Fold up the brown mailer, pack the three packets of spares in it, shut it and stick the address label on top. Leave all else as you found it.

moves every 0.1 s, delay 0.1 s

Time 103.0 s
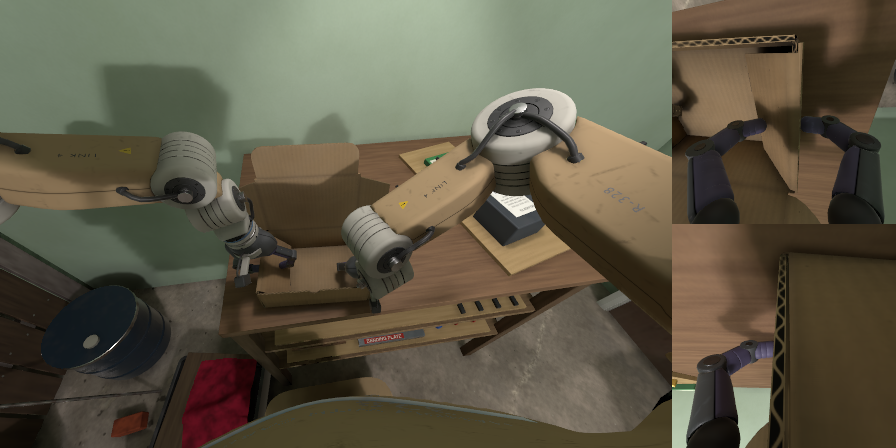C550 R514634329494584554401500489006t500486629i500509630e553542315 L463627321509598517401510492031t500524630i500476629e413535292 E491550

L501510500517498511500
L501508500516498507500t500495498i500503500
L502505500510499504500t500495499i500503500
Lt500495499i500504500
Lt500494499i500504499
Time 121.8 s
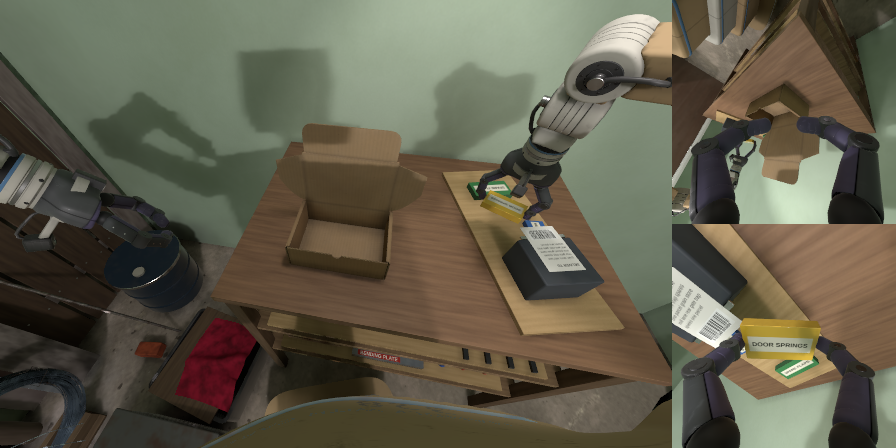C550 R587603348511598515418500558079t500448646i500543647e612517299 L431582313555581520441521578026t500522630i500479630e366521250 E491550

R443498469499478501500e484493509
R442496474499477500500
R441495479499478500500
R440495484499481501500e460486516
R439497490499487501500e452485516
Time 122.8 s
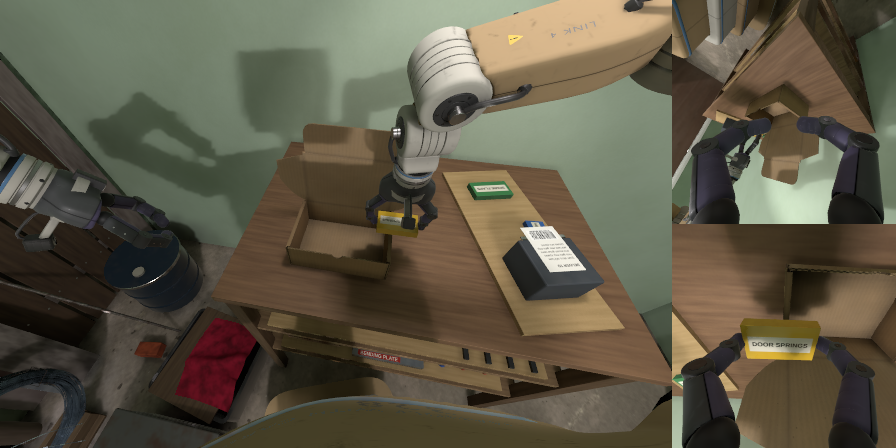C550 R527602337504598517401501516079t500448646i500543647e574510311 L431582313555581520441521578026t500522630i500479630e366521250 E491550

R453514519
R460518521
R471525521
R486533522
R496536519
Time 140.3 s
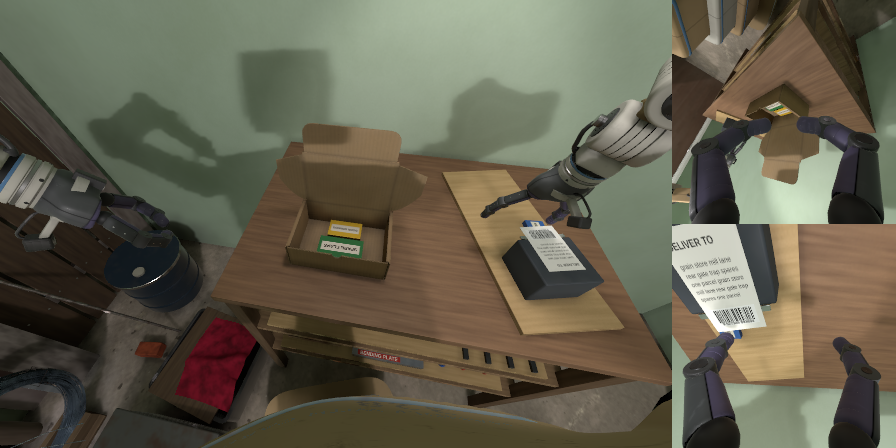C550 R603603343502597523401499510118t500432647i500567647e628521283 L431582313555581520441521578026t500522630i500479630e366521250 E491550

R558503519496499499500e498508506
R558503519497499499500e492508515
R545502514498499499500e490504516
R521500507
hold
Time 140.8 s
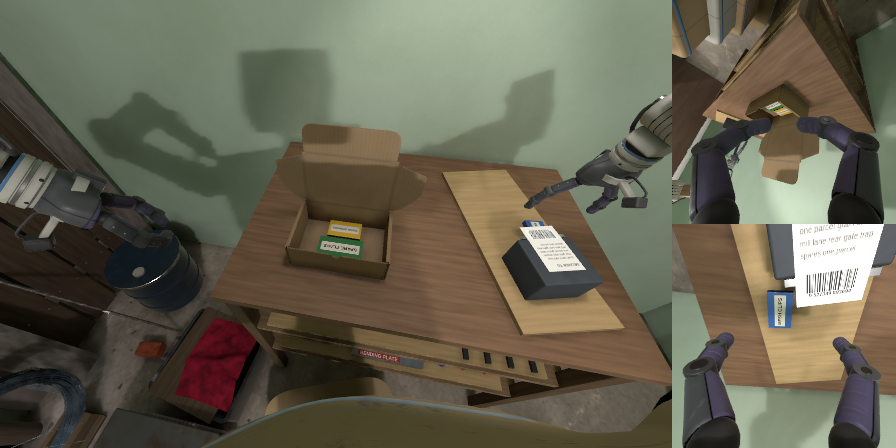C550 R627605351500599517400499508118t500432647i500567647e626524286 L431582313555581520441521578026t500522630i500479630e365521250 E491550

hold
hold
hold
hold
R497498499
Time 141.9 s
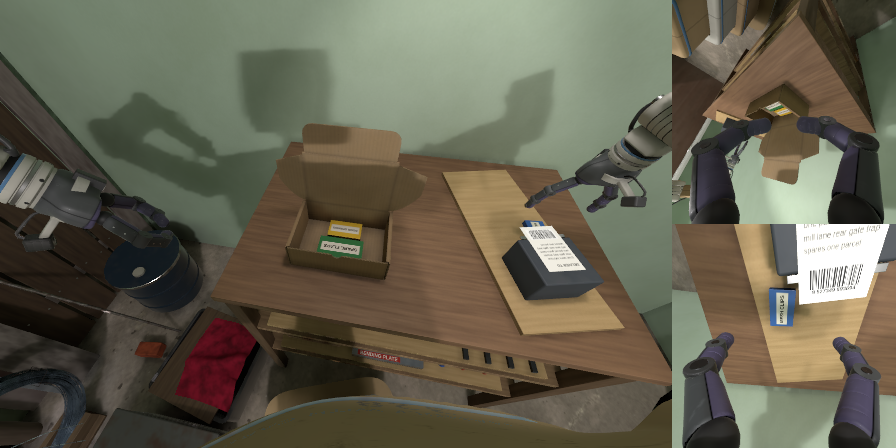C550 R627605352502598518400500508118t500432647i500567647e626524287 L431582313555581520441521578026t500522630i500479630e366521250 E491550

R501512497
R501512497t500509499i500489499
R500512497t500505499i500489499
R500512498t500504500i500489500
R500512498t500504500i500487500e500510502
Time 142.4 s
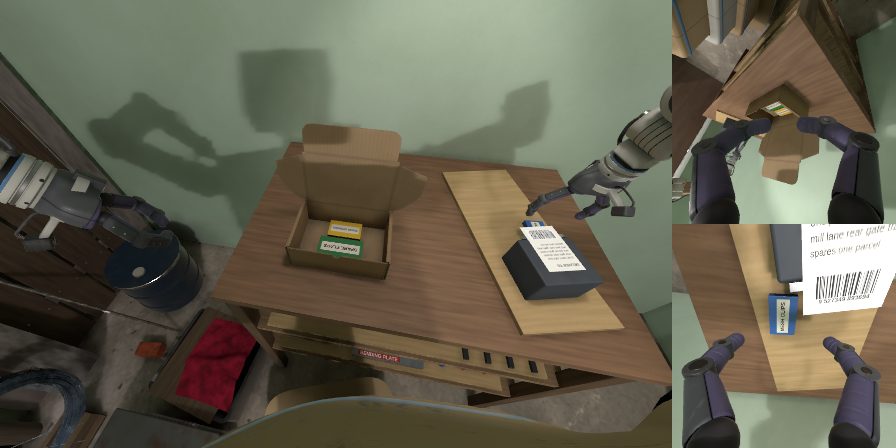C550 R627612351502599517400500508089t500446646i500552646e626527288 L431582313555581520441521578026t500522630i500479630e366521250 E491550

R500511498t500506500i500487500e500510502
R500510498t500508500i500495500e499510503
R500510499t500509500i500495500
R500511499t500508500i500497500
R499509499t500508500
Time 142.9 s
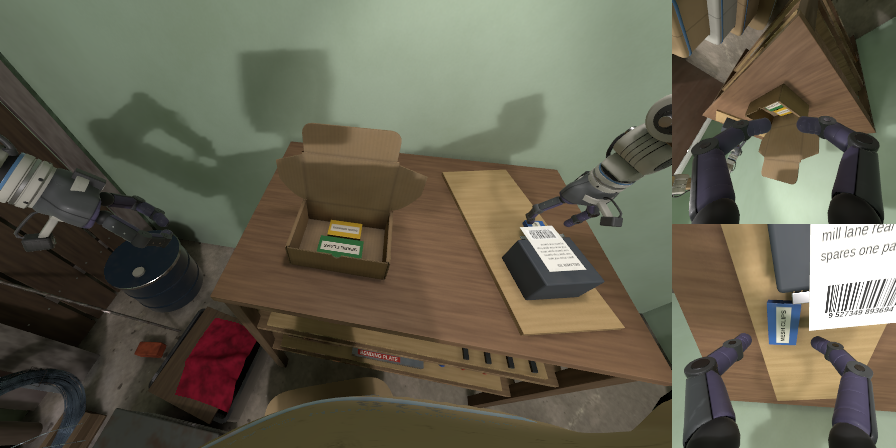C550 R628619351502599517400500508066t500456646i500539646e626532288 L431582313555581520441521578026t500522630i500479630e366521250 E491550

R499509498t500501500i500492499
R499508499t500512498i500477495
R499507499t500505499i500493499
R499505499t500501500i500506501
R500504498
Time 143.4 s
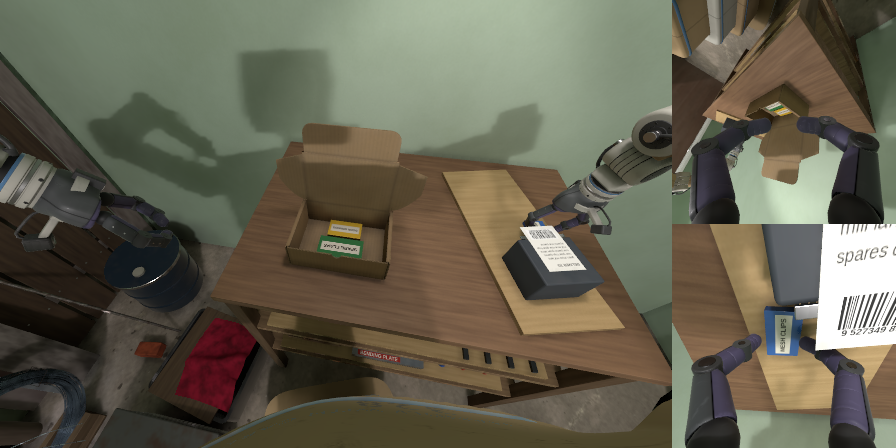C550 R628624351502599517400500508041t500467645i500525644e626534289 L431582313555581520441521578026t500522630i500479630e366521250 E491550

R500504498
R499504499
R499504499
hold
hold
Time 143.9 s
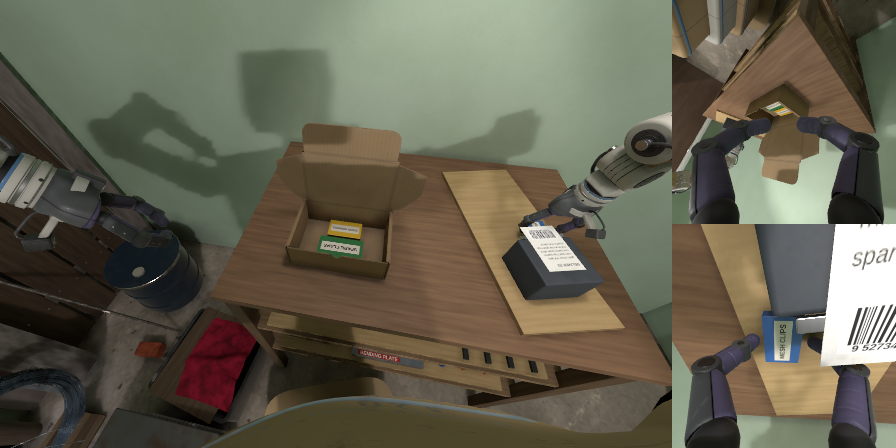C550 R628627351502599517400500508056t500463646i500536646e625535289 L431582313555581520441521578026t500522630i500479630e366521250 E491550

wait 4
R500498498
hold
hold
hold
Rt500505500i500495500
hold
Rt500505500
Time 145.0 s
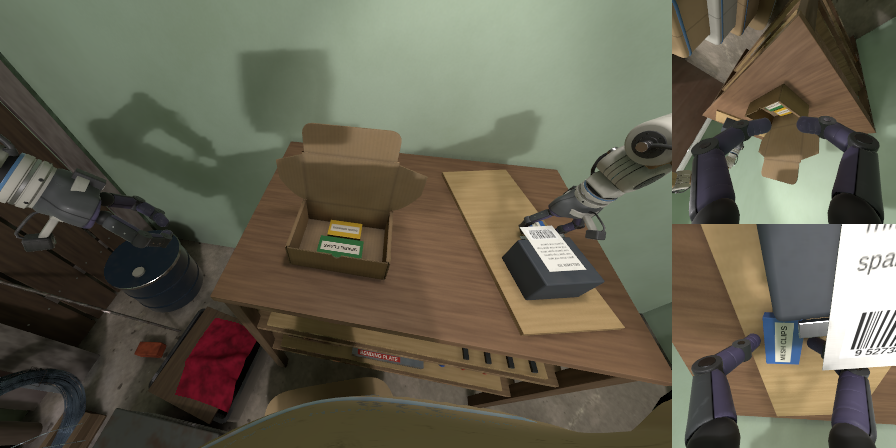C550 R628627351502599517400500508050t500467646i500533646e626535289 L431582313555581520441521578026t500522630i500479630e366521250 E491550

Rt500505500i500495500
Rt500505500i500495500
Rt500505500
Rt500501500i500498500
Rt500504499i500493499
Rt500508498i500487497
Rt500509497i500486496
Rt500510497i500485496
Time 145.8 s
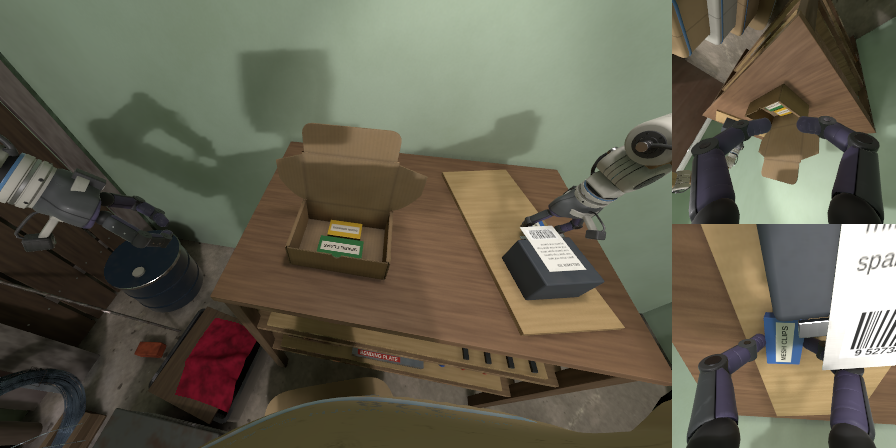C550 R628627351502599517400500508040t500472646i500528646e626535289 L431582313555581520441521578026t500522630i500479630e366521250 E491550

hold
Rt500510498
hold
hold
R500486501
R502471504
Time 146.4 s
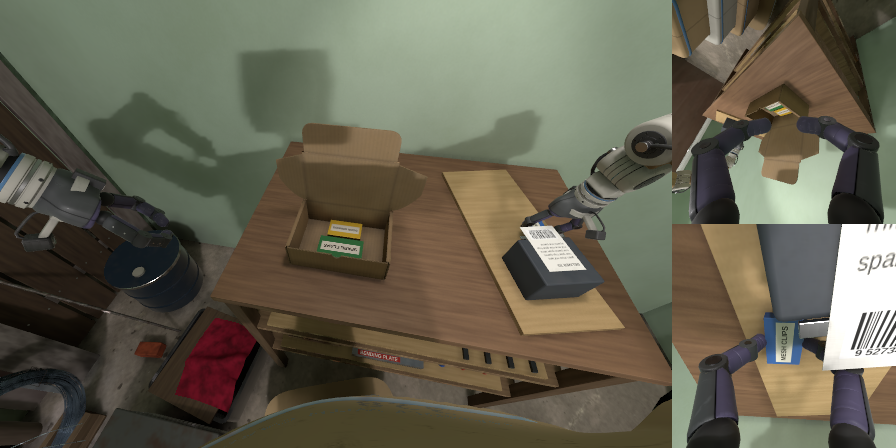C550 R628626351502599517400500508039t500472646i500528646e626534289 L431582313555581520441521578026t500522630i500479630e365521250 E491550

R502458507
R500451507
R490453501500501500500
R477462493
R461478485499501500500
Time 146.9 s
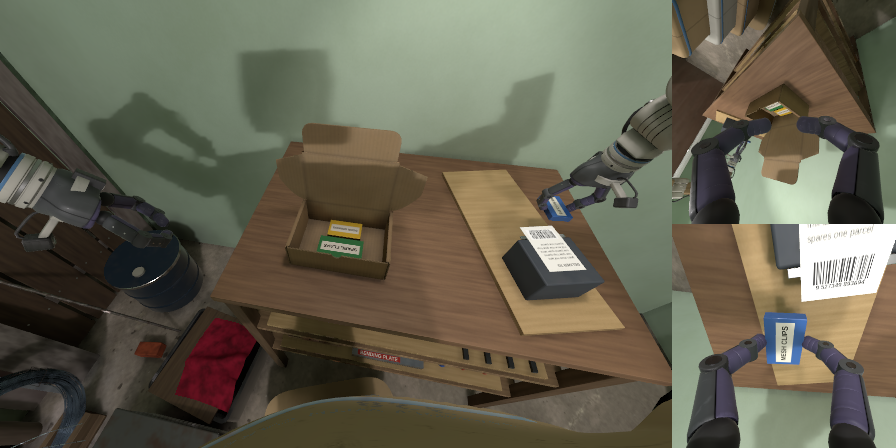C550 R626605353501598517400500509039t500472646i500528646e625527289 L431582313555581520441521578026t500522630i500479630e366521250 E491550

R448493480499502500500e502495496
R441500477500502500500e498491500
R439501476e493490506
R439500478499502501500e487492514
R439499480499502501500e481487519
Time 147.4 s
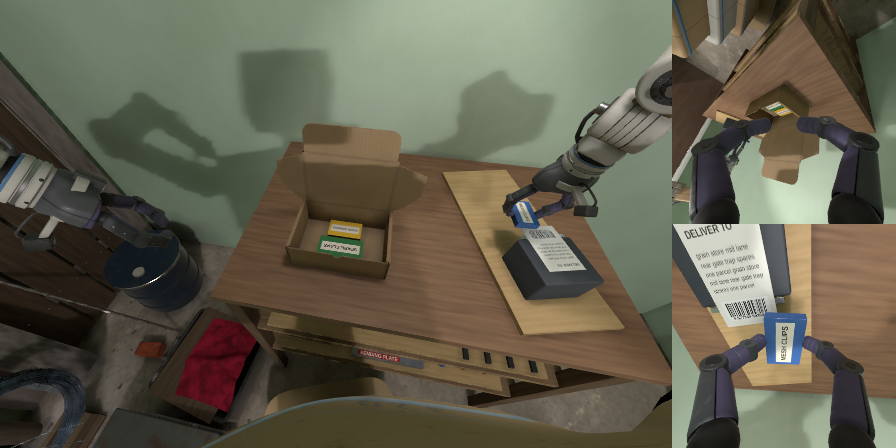C550 R598602343503598518401501512039t500472646i500528646e626523287 L431582313555581520441521578026t500522630i500479630e366521250 E491550

R438498483499502501500e473483524
R436497486499502501500e466484528
R437496488e461485528
R437496488500501501500e454481526
R438497492500502501500e448485525
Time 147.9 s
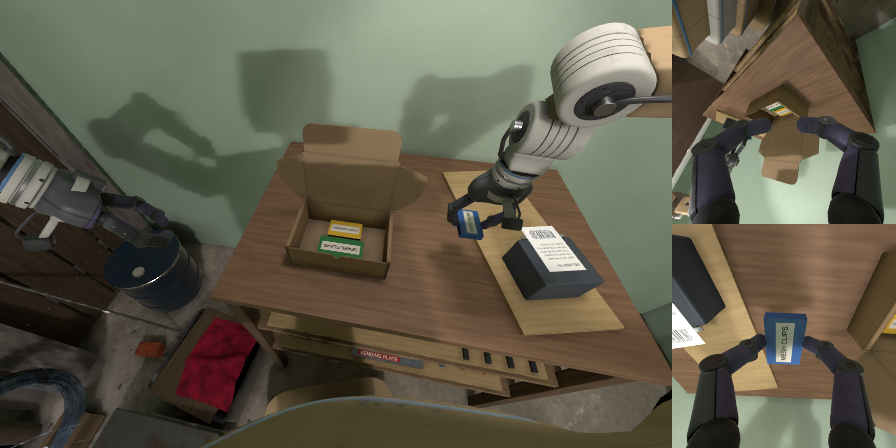C550 R562601335503598517401501516039t500472646i500528646e605512302 L431582313555581520441521578026t500522630i500479630e366521250 E491550

R439498497e445492523
R438499502e443498520
R437501505e441503517
R440503506e443504511
R440504505
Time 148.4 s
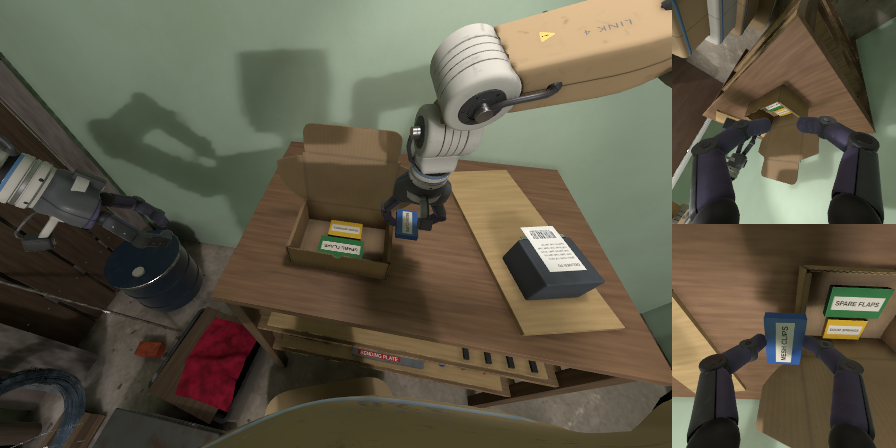C550 R529602336504599516401501517039t500472646i500528646e574511311 L431582313555581520441521578026t500522630i500479630e366521250 E491550

R445508504
R449514503
R460523502
R471530502
R483533502
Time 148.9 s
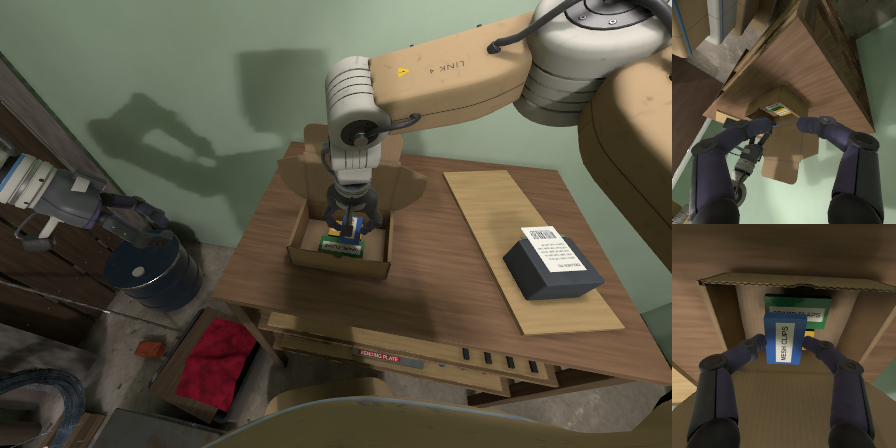C550 R504612337504599516401501517039t500472646i500528646e549520311 L432582313555581520441521578026t500522630i500479630e367521250 E491550

R493533501
R499527500
R502517500
R502508499
R502502499
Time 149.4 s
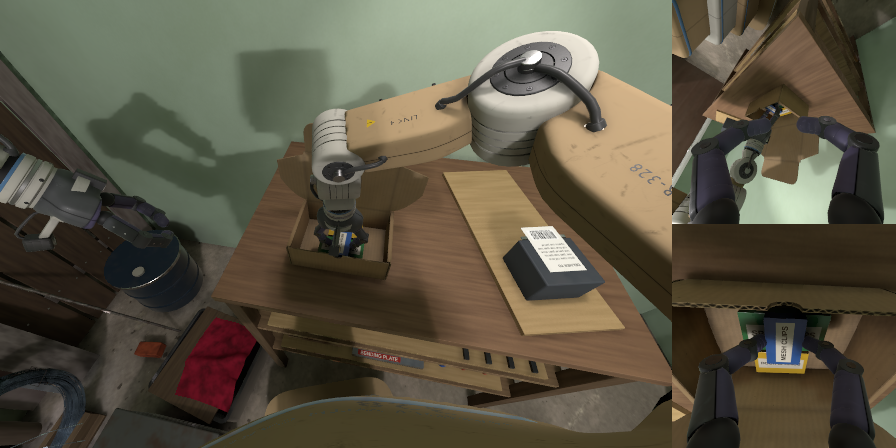C550 R502625338503599517401500517039t500472646i500528646e545529311 L432582313555581520441521578026t500522630i500479630e366521250 E491550

hold
hold
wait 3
R503499499
hold
hold
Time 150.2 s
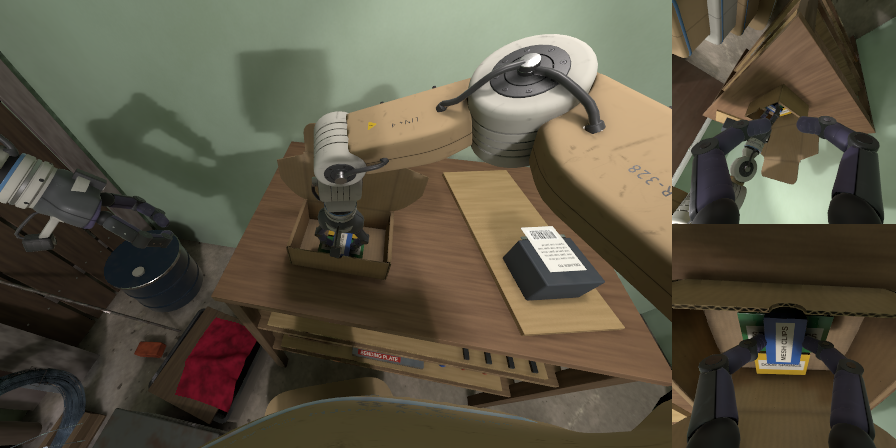C550 R502625338503599517401500517039t500472646i500528646e545530312 L432582313555581520441521578026t500522630i500479630e366521250 E491550

hold
Rt500505499i500492499
Rt500501500i500499500
Rt500498500i500502500
Rt500496500i500504500
Rt500494500i500505500
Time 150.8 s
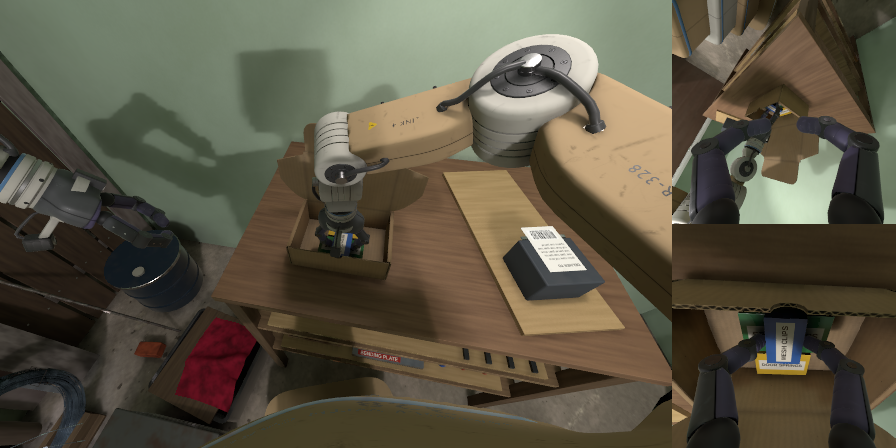C550 R502625338503599517401500517044t500470646i500531647e545530312 L432582313555581520441521578026t500522630i500479630e366521250 E491550

Rt500495500
hold
hold
R501493499
R501482499
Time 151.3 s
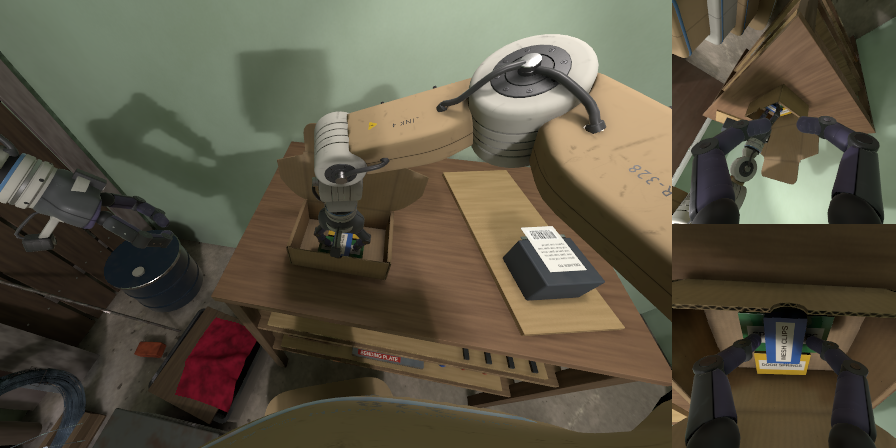C550 R502625338503599517401500517053t500465646i500534647e545529312 L432582313555581520441521578026t500522630i500479630e366521250 E491550

R504470499
R508462498
R518460496
R533464494e532471500
R540473492500495501500e540473499
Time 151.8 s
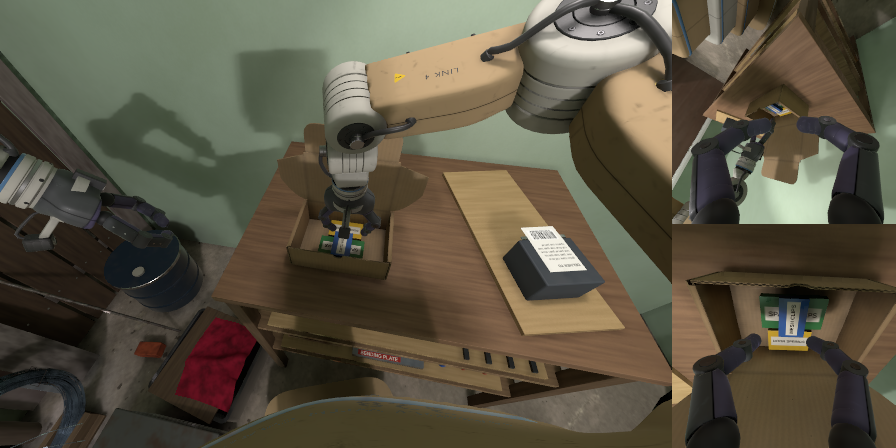C550 R508608337503598517401500517053t500465646i500534647e552519312 L432582313555581520441521578026t500522630i500479630e367521250 E491550

R534483489502485502500e543483499
R526489487504476503500e543490498
R518492486506470504500e541494496
R515494485506467504500e542497495
R515494485506466505500e544502493
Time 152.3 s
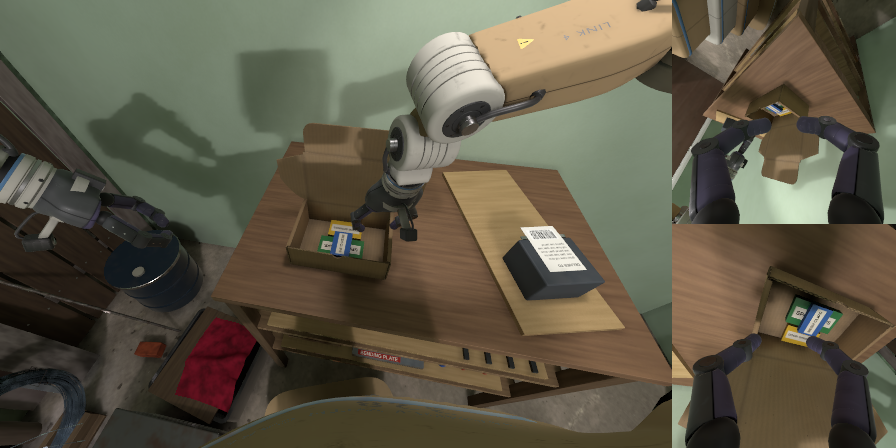C550 R522600331488596523404494473053t500465646i500534647e579510310 L431582313555581520441521578026t500522630i500479630e366521250 E491550

R515494486506466505500e546503490
R515495486506467505500e545508488
R512495488505473504500
R506497493503486502500
hold
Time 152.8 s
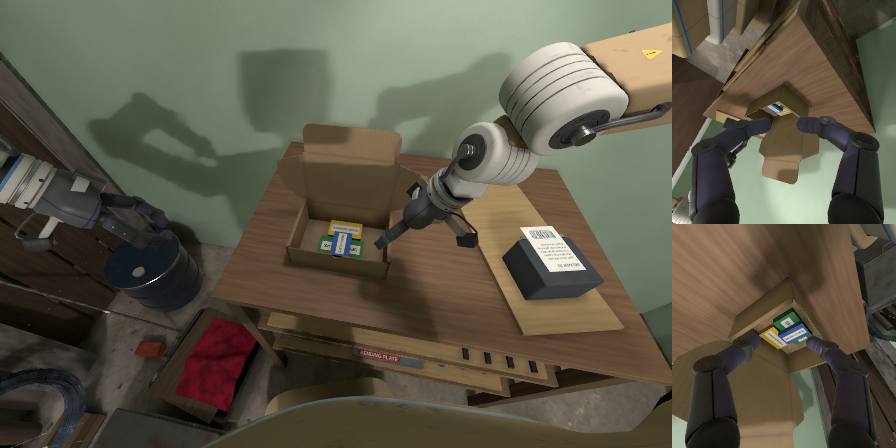C550 R527598325469593522429492430053t500465646i500534647e597512306 L431582313555581520441521578026t500522630i500479630e366521250 E491550

hold
hold
R501499499
hold
B500503492
B501510476
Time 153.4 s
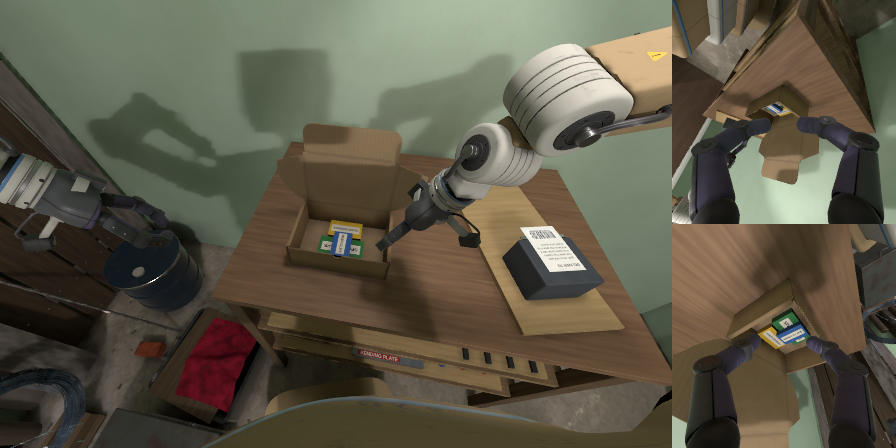C550 R527598325469593522430493429053t500465646i500534647e599512305 L431582313555581520441521578026t500522630i500479630e366521251 E491550

B501517459
B502522445
B502526436
B503527433
B503526436
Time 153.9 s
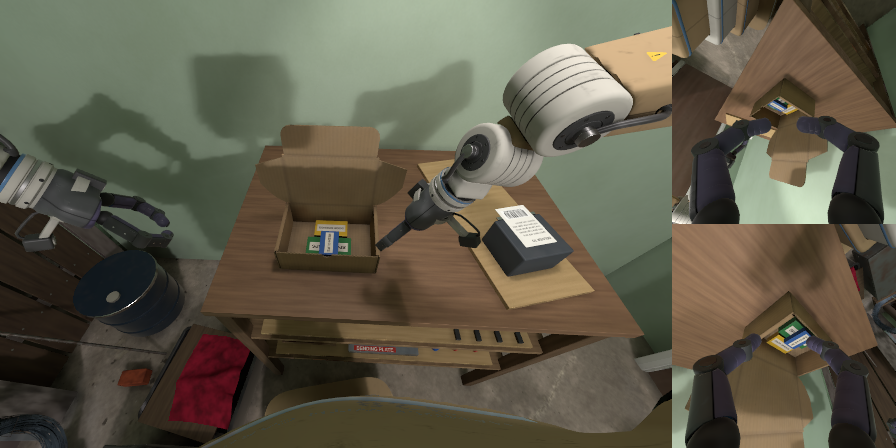C550 R527599325469593522429493430053t500465646i500534647e599512303 L431582313555581520441521578026t500522630i500479630e365521253 E491550

B502522446
B501516460
B500509478
hold
hold
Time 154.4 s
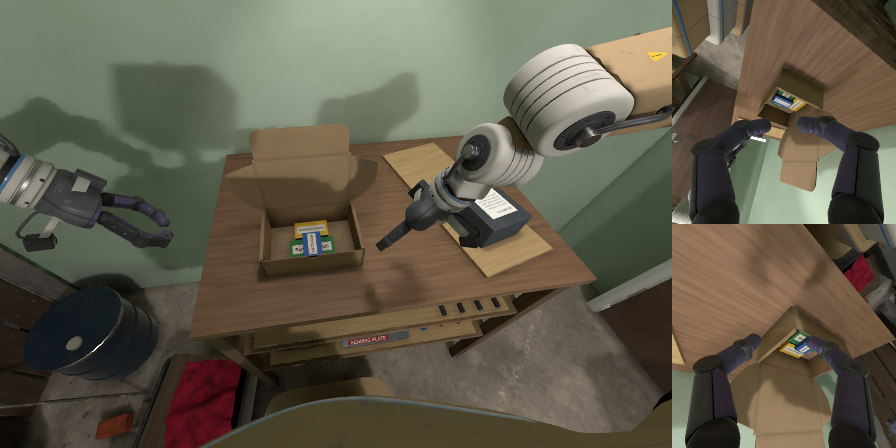C550 R527598325469593522429493430053t500465646i500534647e600513305 L432582313555581520441521578026t500522630i500479630e367521250 E491550

hold
hold
hold
hold
hold
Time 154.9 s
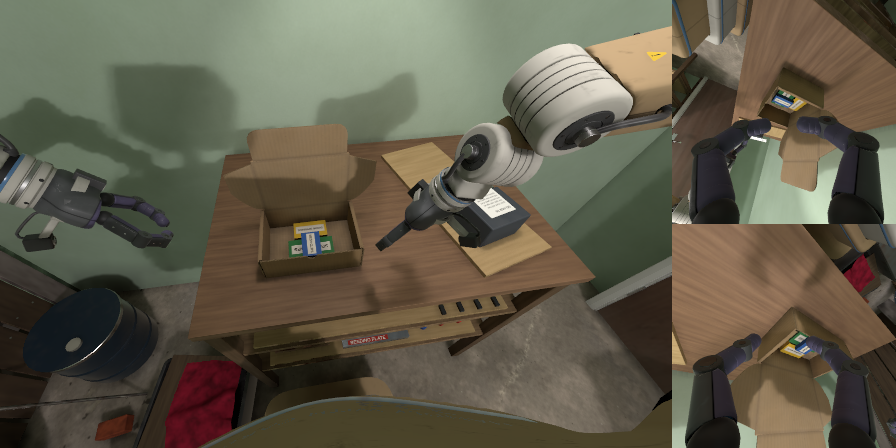C550 R527598325469593522429493430053t500465646i500534647e599512305 L431582313555581520441521578026t500522630i500479630e366521250 E491550

R493501500502487503500t500506500i500494500 L507484519507507497500
R485504502504474506500t500512500i500488500 L513469539513514494500
R482505504505469507500t500512500i500488500 L515464548516516493500
R481505505506468507500t500503499i500495499 L516463549517516492500
R481504503506468507500t500514495i500479493e497514505 L515463548517516492500
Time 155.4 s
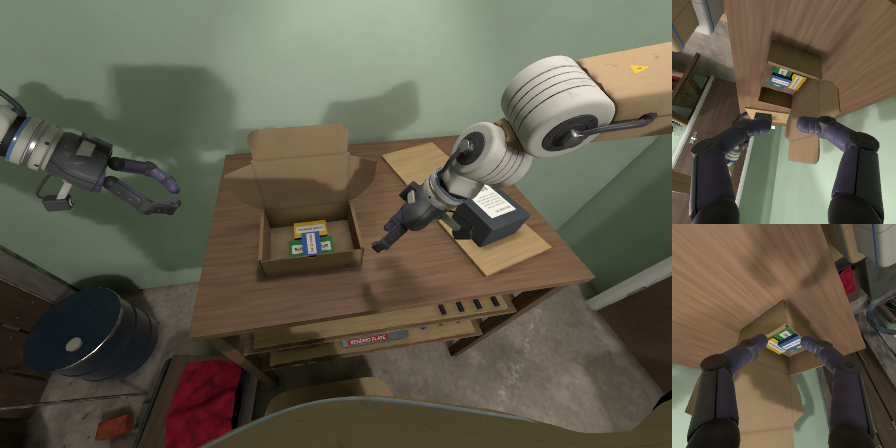C550 R520600326456589513459493409031t500476646i500524647e601520306 L436570330565572522458510590026t500522630i500479630e373518261 E491550

R481504503505468507500t500506499i500492498e494510506 L515464546517516492500
R480505503505468508500t500517494i500477491e488509508 L516468544516515493500
R480507503505471507500t500499501i500500501e483510510 L520476541514512494500
R479514500503482504500t500494503i500509504 L529497529509507496500
R478522496502493502500 L536518516
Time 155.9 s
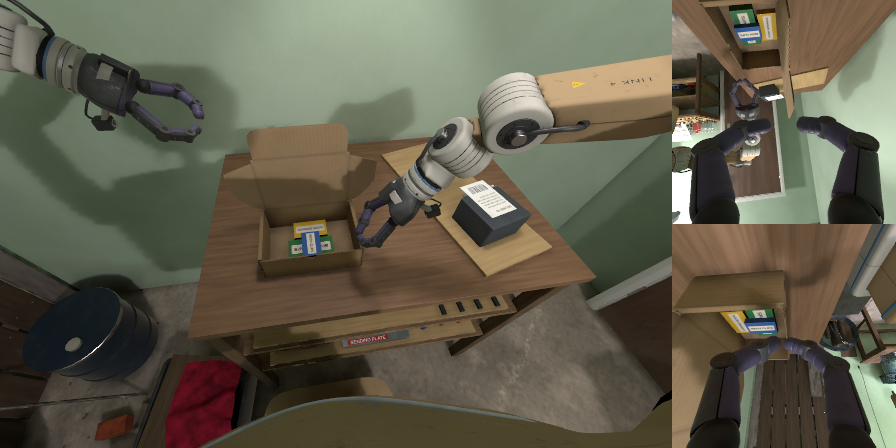C550 R509604328444582492513499401004t500487643i500508642e594524310 L446555353579558520484488598026t500522630i500479630e391516278 E491550

R481524495501499501500 L535523508
R486521496 L531521505
R490520497 L528519504
R492518498 L524515504
R495512498 L515509502
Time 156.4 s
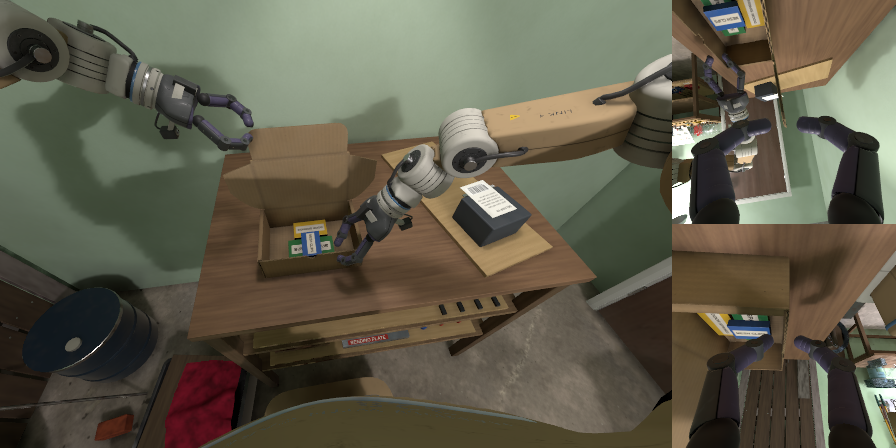C550 R501615326443582491516500401023t500479646i500520647e588531313 L462565358580557520485487598026t500522630i500479630e397522283 E491550

hold
hold
hold
R500498499
hold
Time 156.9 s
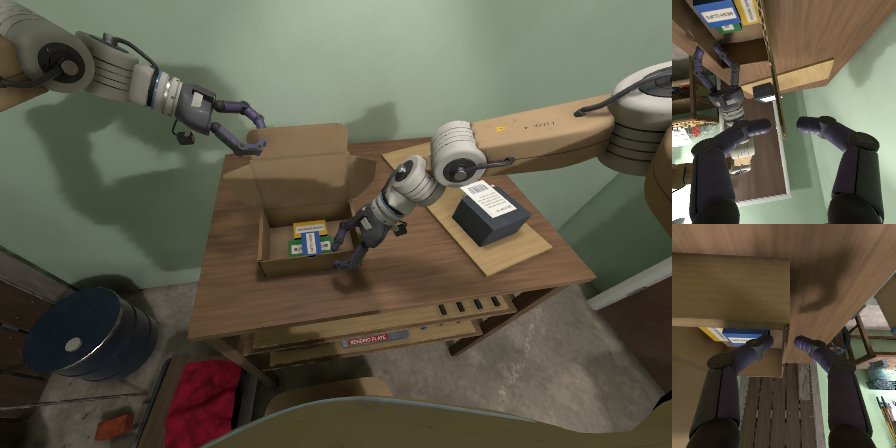C550 R500618326443582491516500401024t500479646i500520647e586534314 L465568359580557520484487598026t500522630i500479630e398524284 E491550

hold
R499498499
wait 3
Rt500506500i500495500 Lt500494500i500505500
hold
Rt500506500i500495500
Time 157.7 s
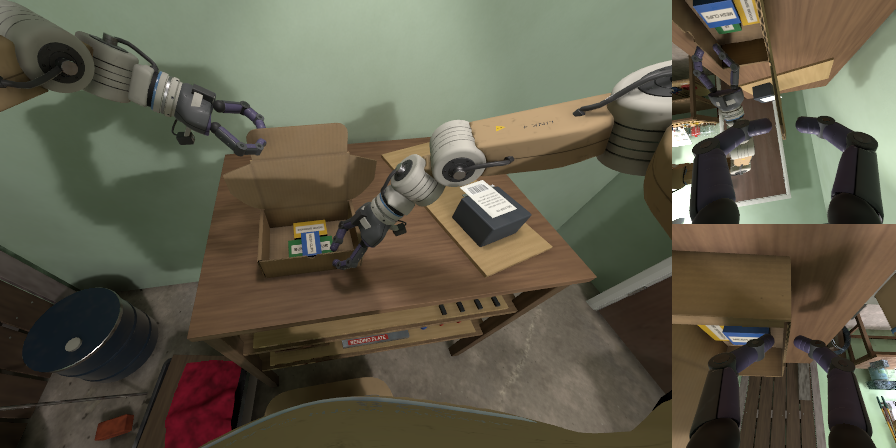C550 R499618326443582491516500401017t500484646i500517647e586534314 L465568359580557520484487598019t500517630i500482630e398524284 E491550

Rt500506500i500495500 Lt500498500i500505500
Rt500506500i500495500 Lt500498500i500505500
Rt500506500i500495500 Lt500503500
Rt500506500i500495500 Li500505500
R500499499t500505500i500495500 Li500505500
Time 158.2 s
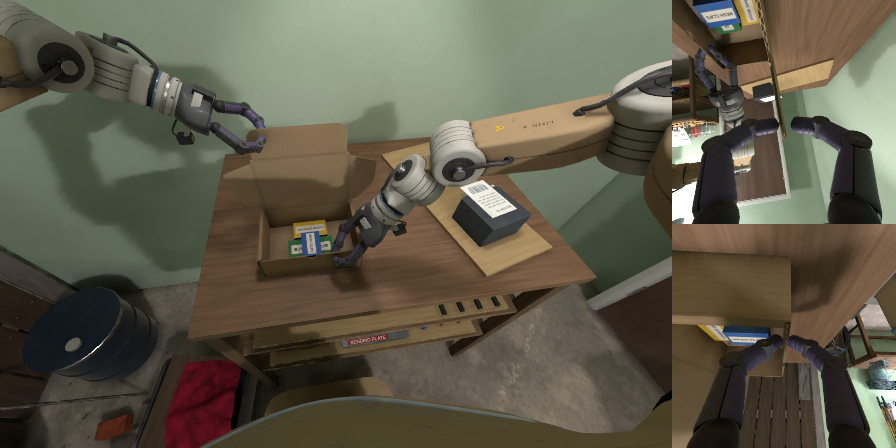C550 R499618326443582491516500401002t500492646i500511647e586534314 L465568359580557520484487598013t500518630i500488630e398524284 E491550

Rt500501500i500497500 Li500505500
Rt500512493i500481490 Li500505500
Rt500524485i500465477 Li500505500
Rt500532477i500456464 Lt500496499i500503498
Lt500488496i500512492
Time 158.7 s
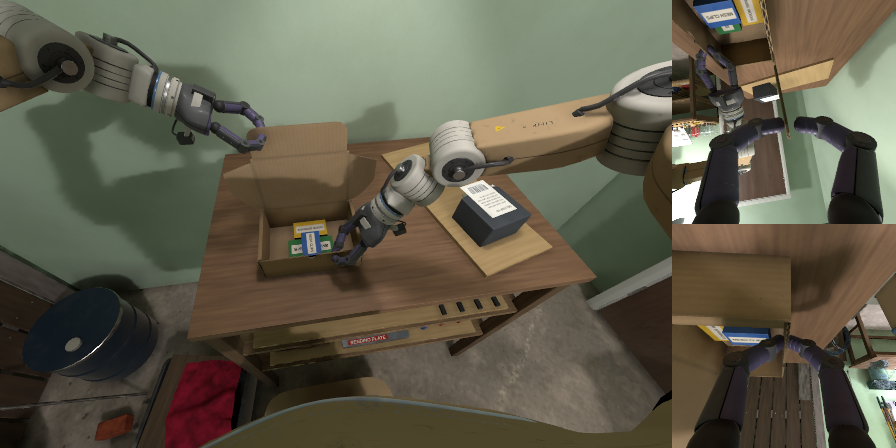C550 R499618326443582491516500401000t500495645i500508646e586534314 L465568359580557520484487598007t500518630i500494630e398524284 E491550

Lt500482490i500521483
Rt500530479 Lt500481488i500525479
hold
L500499496509500501500t500482488i500526478
L501500493525500504500e469505484
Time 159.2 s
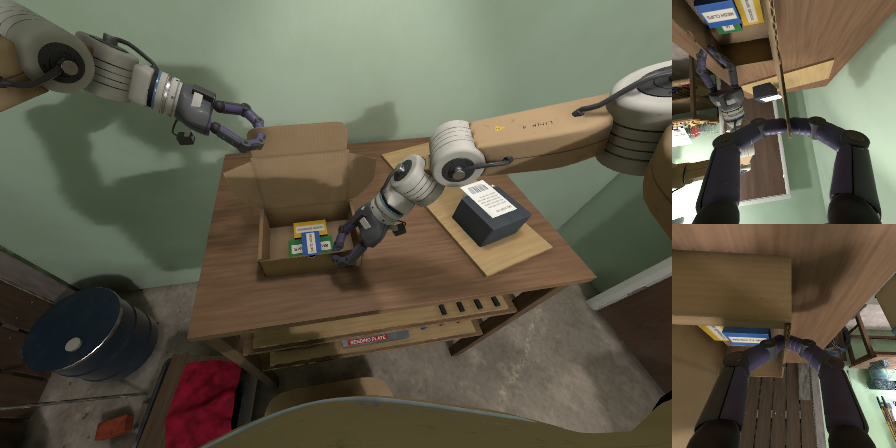C550 R499618326443582491516500401000t500495645i500508646e585534314 L465568358579557523484483597000t500512629i500496629e396524283 E491550

L501501489535500505500i500527477e463507478
L501502486535500505500t500482487e466512478
L501503485530500504500e473516481
L502504484528500504500e478516483
L503505483524500503500
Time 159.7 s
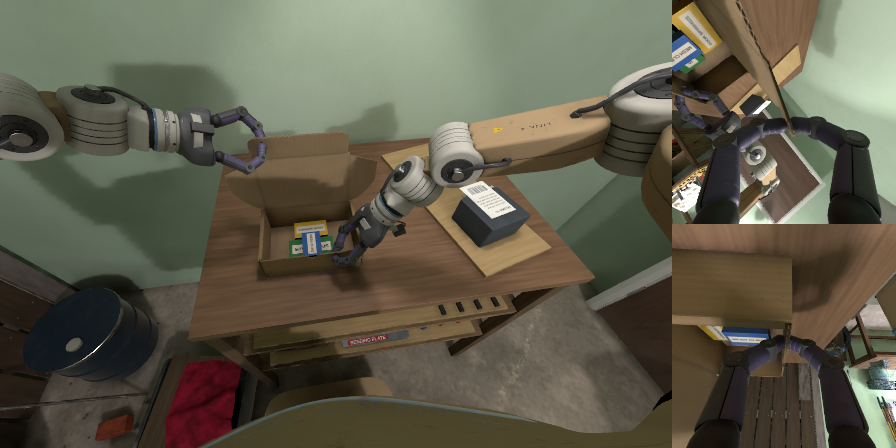C550 R499619326443582491516500401000t500495645i500508646e585534314 L466570354575544549488436576000t500512630i500496630e382528274 E491550

L503506480522500503500
L503508479521500503500
L503511479520500503500
L504515481520500503500
L504519484521500503500
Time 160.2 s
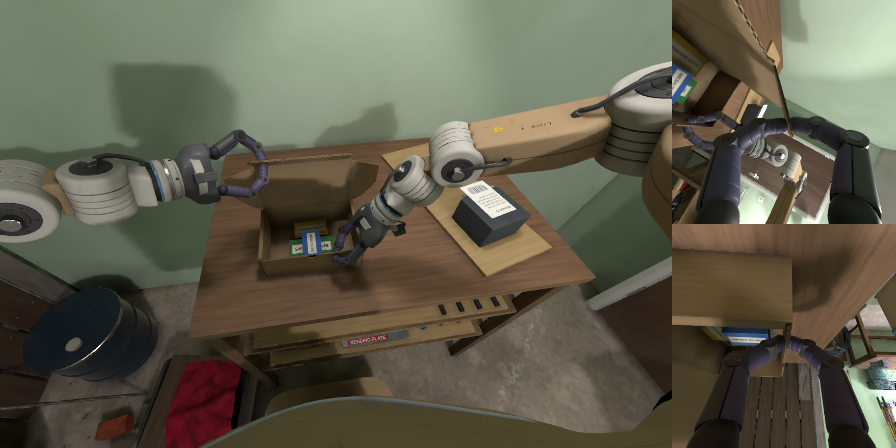C550 R499619326443582491516500401000t500495645i500508646e585534314 L468574343573525564493410543000t500512630i500497630e373541265 E491550

L502522489523500503500
L501525494526500504500
L501526498529500504500e513542501
L500527502530500504500e519542504
L500525505531500504500e524542505
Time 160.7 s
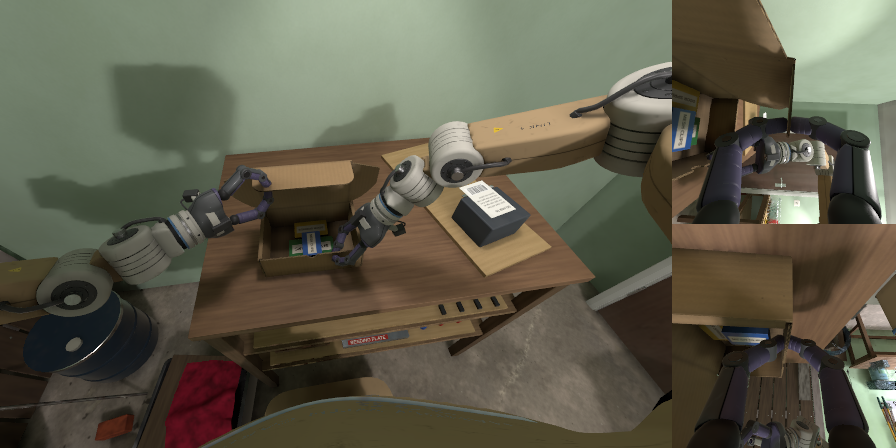C550 R499619327443582491516500401000t500495645i500508646e585534315 L468585342572498569501400496000t500513630i500498631e377560265 E491550

L500521507531500505500t500480485i500525475e528540506
L500515504524500504500
L501509501512500502500
L501506499
hold
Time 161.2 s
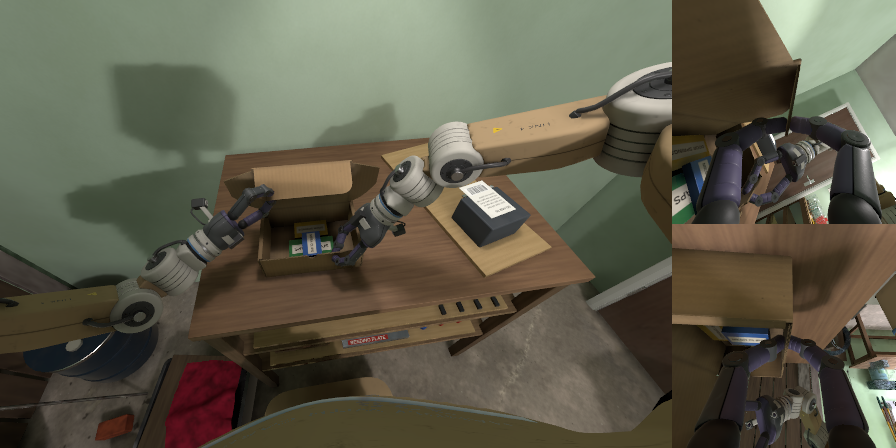C550 R499619326443582491516500401000t500495645i500508646e585534315 L467589344572478566506408462000t500513630i500498631e385572266 E491550

L501504498
hold
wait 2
Rt500516491i500475486 L501499496491501499500t500489493i500515488
R501498499t500501500i500499500 L502494493482501497500t500500499i500501500
Rt500498500i500502500 L502490492474501496500t500502500i500498500
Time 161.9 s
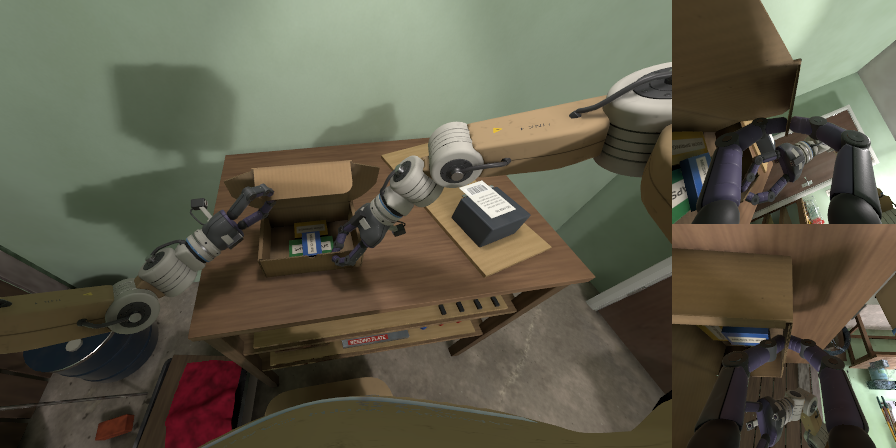C550 R499619326443582491516500401000t500495645i500509646e585534314 L468588343572484568504404473000t500514630i500498631e382569265 E491550

R500497499t500496500i500504500 L502486492469501496500t500504500i500495500
R500497499t500488499i500509499 L502483494467501496500t500509501i500484500
R502494499t500486500i500512500 L501483496467501495500t500513500i500483500e487459502
R508485500t500490500i500508500 L498483496468501495500t500512500i500487500e490457502
R515474501t500496501 L493482495468501496500e491456499
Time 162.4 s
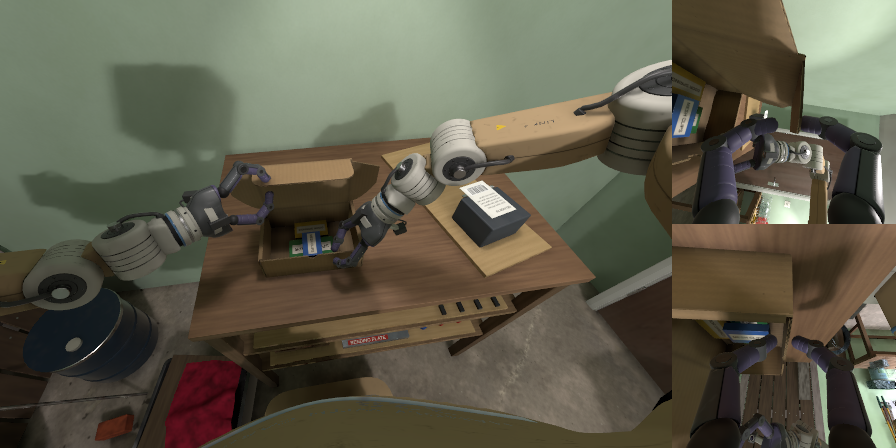C550 R500617326443582491516500401020t500482645i500519646e586533314 L468582340572514568495403524025t500526631i500484631e374553264 E491550

R526468502 L486479492467500496500t500500499e491457494
R534465504i500499500 L479477490466500496500t500496499
R539466508500500502500 L473472488464500495500t500493499
R538469514499501504500 L466472490463500494500t500492500
R534471527499503510500 L459489502464498491500
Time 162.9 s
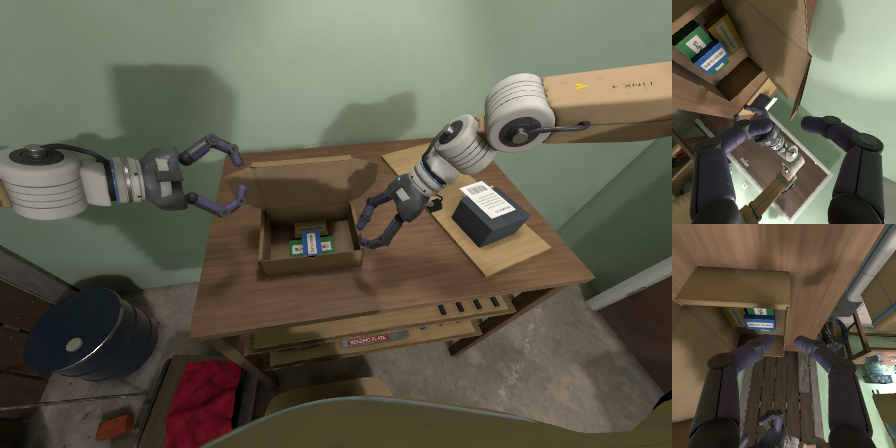C550 R517599331441580492515501401023t500480646i500520646e603523306 L455570335576546547486441580027t500524630i500480631e368529257 E491550

R528474538499505515500 L456511516468496489500
R526477543499506517500 L454525525470494487500
R525477543499507517500 L457529526472493487500
R526477543499507518500 L474529523478494489500
R523478540499506517500 L494524518486495493500
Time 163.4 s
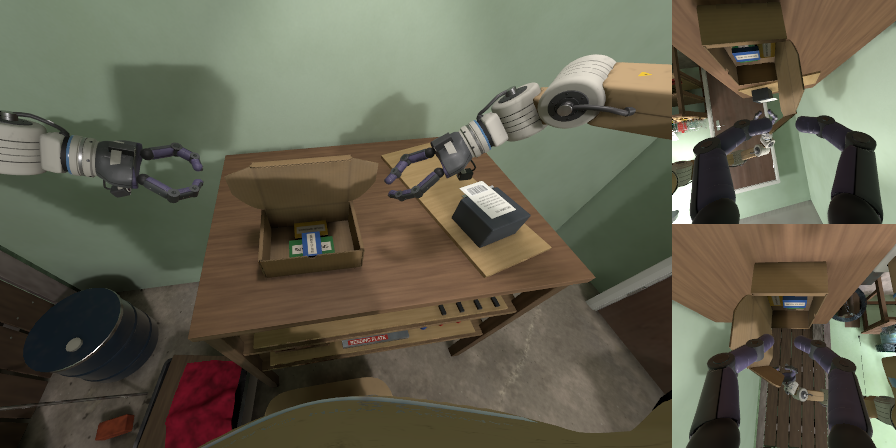C550 R529587351421561497505501400023t500480646i500520646e612528301 L434580345582548531470490595024t500520630i500480631e371533262 E491550

R508489529499505513500 L503514510
R492499518500503508500
R489502507500502504500 L500499498500500500500
L499499498
hold
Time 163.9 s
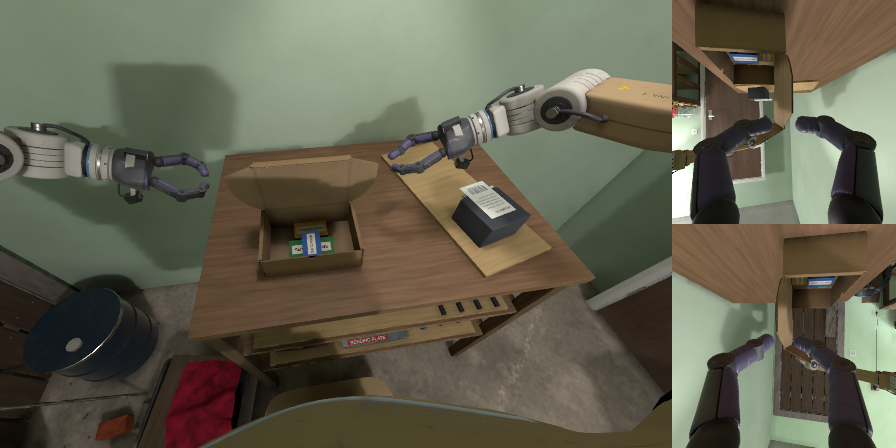C550 R530584363412547501499500400023t500480646i500520646e609534304 L434585348584547529467500595024t500520630i500480631e375537268 E491550

hold
R500499499
hold
R493503500 L507502503
R480510502501501500500 L520508511500501500500
R472514504 L529514515
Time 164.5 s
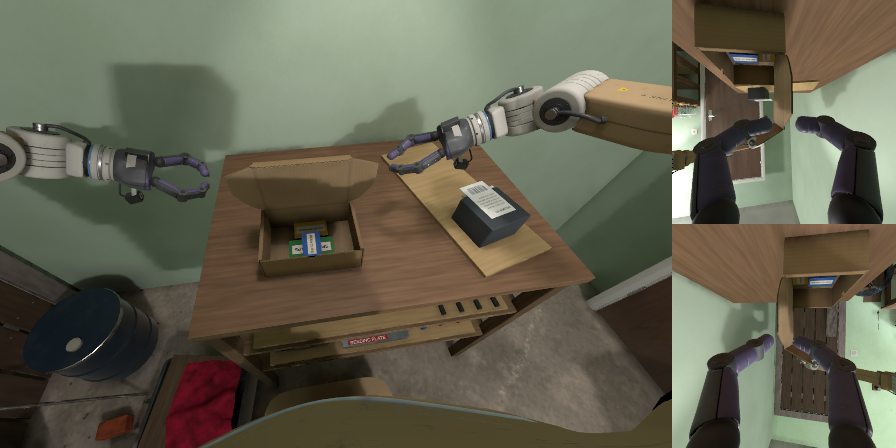C550 R528585364412547502498500400023t500480646i500520646e607536305 L436587350584547529468500595024t500520630i500480631e378539271 E491550

R470514503500501500500 L531515513
R478510500 L523511507
R489504497 L511504501
hold
hold
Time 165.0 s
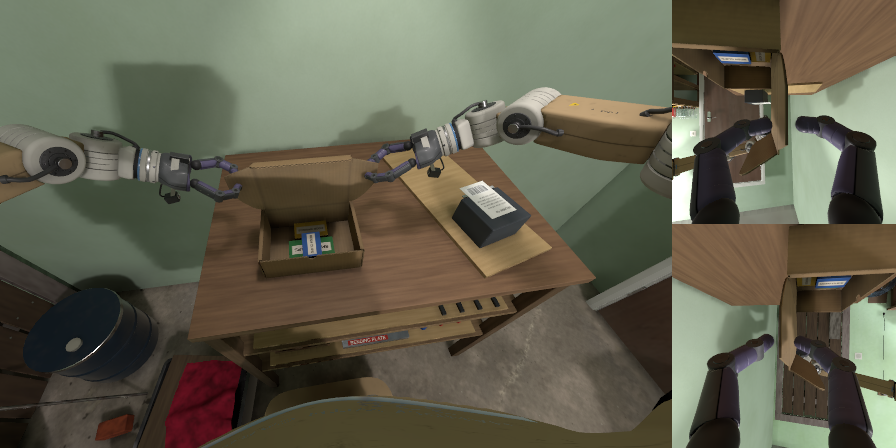C550 R518591365412547503497500400023t500480646i500520646e602540308 L447593355584547528468500595024t500520630i500480631e384542276 E491550

hold
hold
Rt500505500i500496500 Lt500497500i500505500
hold
Rt500505500i500496500 Lt500497500i500505500
Rt500505500i500496500 Lt500497500i500505500
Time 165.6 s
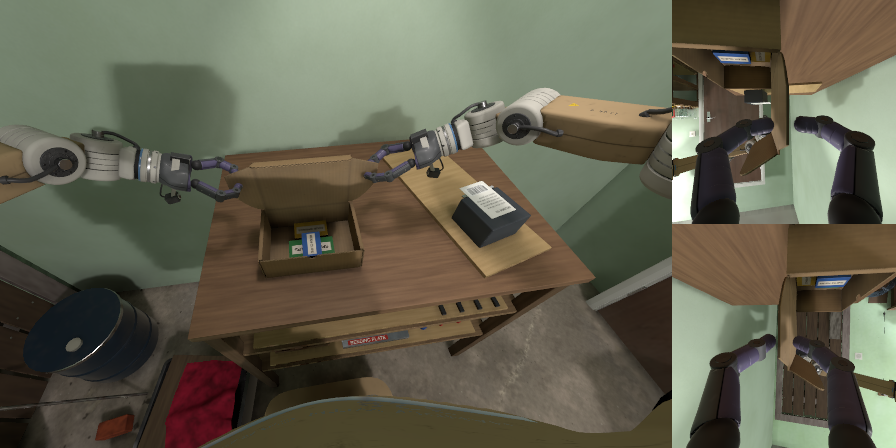C550 R517591365412547503497500400016t500484646i500517646e602540308 L447593355584547528468500595018t500518630i500484631e384542276 E491550

Rt500505500i500496500 Lt500497500i500505500
Rt500505500i500496500 Lt500496500i500505500
Rt500505500i500496500 Lt500496500i500505500
Rt500505500i500496500 Lt500496500i500505500
Rt500505500i500496500 Lt500496500i500506500
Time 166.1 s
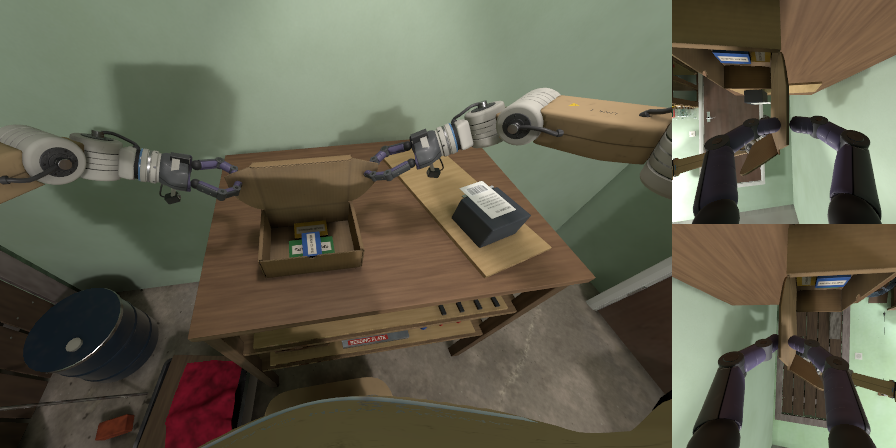C550 R518591365412547503497500400003t500491646i500511646e602540308 L447593355584547528468500595006t500513631i500490631e384542276 E491550

Rt500500499i500495500 Lt500496499
Rt500506497i500491496 Lt500496499i500501499
Rt500519489i500474485 Lt500497497i500507495
Rt500530480i500461471 Lt500490492i500518486
Rt500532477i500458466 Lt500484487i500527477
